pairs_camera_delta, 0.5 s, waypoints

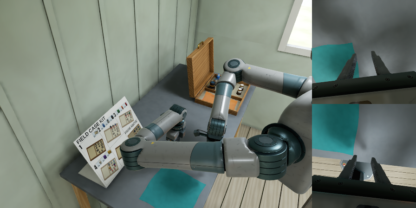R 268 310 1159, 0 80 61, 53 -52 68, 48. L 103 247 1240, 0 79 61, 53 -52 67, 49. Base. Camera 1045, 0 -80 -61

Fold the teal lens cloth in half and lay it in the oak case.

R: position x=+0 y=+0 z=+1 rotation rx=-0.1 ry=+0.0 rz=+0.0 | L: position x=+0 y=+0 z=+1 | base forward=-51 left=+106 turn_left=+0.1
